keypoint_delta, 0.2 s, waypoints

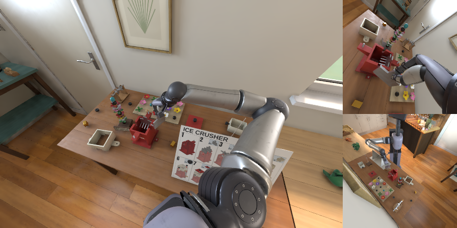R -62 443 367, -2 100 -7, -74 3 67, 1, tips 14 30 105, 20 43 106, 6 44 105, -8 36 47. Base. Head -35 50. Camera 684, 0 77 64, 100 0 0

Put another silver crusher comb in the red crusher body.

R485501497489500501501500499t503519492i498493497m499493496r500500500 B500500500
